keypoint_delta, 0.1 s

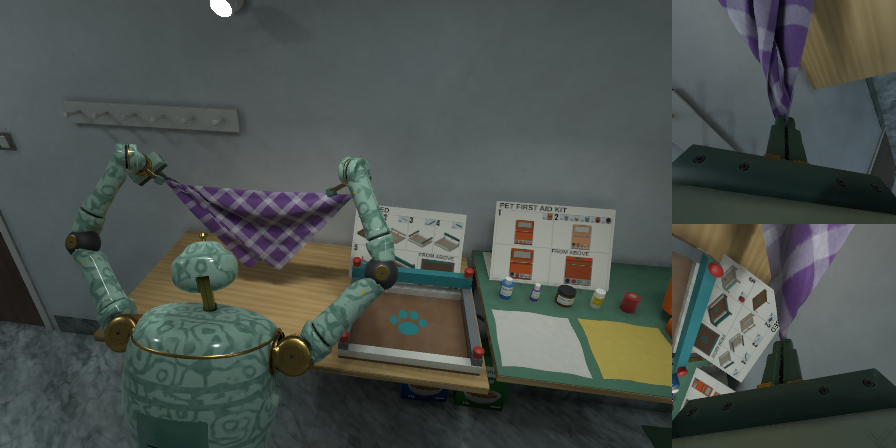R 78 602 1234, 12 65 75, -63 -53 57, 2. L -603 606 1344, 12 66 74, -77 53 -35, 2. Base. Camera 1834, 0 51 86, 100 0 0

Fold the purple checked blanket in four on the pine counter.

R506500499498497503503502498 L494500501504497502497502499 B500500500
